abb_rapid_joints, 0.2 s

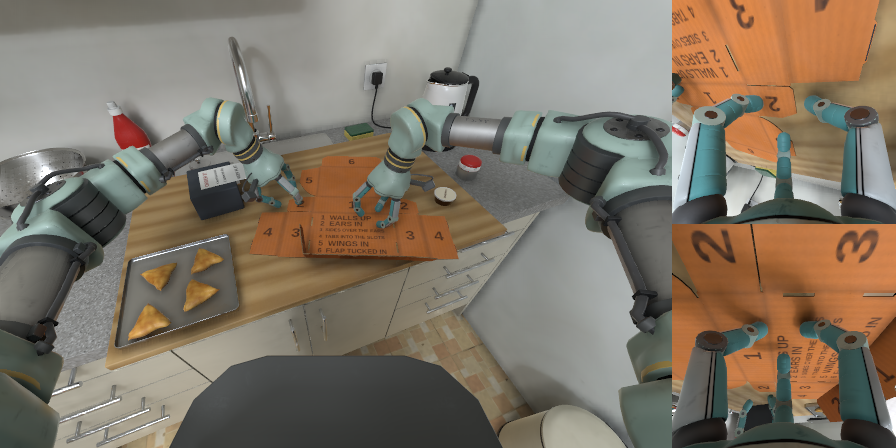R joints 94 25 -104 78 -99 81 59, 579 -93 52, 1 22 -98, -85 52 11, 43, tips 0 -30 146, 26 14 146, -26 15 147. L joints 78 29 -73 70 -117 90 120, 634 122 62, 13 -40 -91, -29 86 -42, 54, tips 0 35 146, 31 -18 146, -31 -18 147. Torso joints 402. Base. Head 0 47. Camera 103 1 526, 68 0 -73, 0 -100 0
T_ROB_R: MoveAbsJ [94.5,24.8,-104.4,78.3,-98.8,80.8,58.9], vmax, fine, tool0;
T_ROB_R: g_MoveTo 43.4;
T_ROB_R: Set_thumb [0.0,-29.7,146.2];
T_ROB_R: Set_index [25.6,14.3,146.2];
T_ROB_R: Set_middle [-26.1,14.7,146.5];
T_ROB_L: MoveAbsJ [77.7,28.9,-72.8,70.5,-117.2,90.4,120.0], vmax, fine, tool0;
T_ROB_L: g_MoveTo 54.3;
T_ROB_L: Set_thumb [0.0,34.7,146.4];
T_ROB_L: Set_index [30.6,-17.6,146.4];
T_ROB_L: Set_middle [-30.8,-17.8,146.8];
Set_torso [401.6];
Set_base [0.0,0.0,0.0];
Set_head [0.0,46.9];

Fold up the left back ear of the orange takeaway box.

T_ROB_R: MoveAbsJ [93.2,24.8,-104.4,77.8,-98.7,80.0,58.7], vmax, fine, tool0;
T_ROB_R: g_MoveTo 53.8;
T_ROB_R: Set_thumb [0.0,-37.6,148.3];
T_ROB_R: Set_index [31.6,18.5,149.3];
T_ROB_R: Set_middle [-25.6,14.6,146.5];
T_ROB_L: MoveAbsJ [77.4,27.7,-73.3,69.3,-117.7,90.0,120.1], vmax, fine, tool0;
T_ROB_L: g_MoveTo 45.8;
T_ROB_L: Set_thumb [0.0,30.5,146.4];
T_ROB_L: Set_index [27.1,-15.9,146.4];
T_ROB_L: Set_middle [-26.3,-15.1,146.8];
Set_base [-0.1,0.0,0.0];
Set_head [-0.2,46.9];
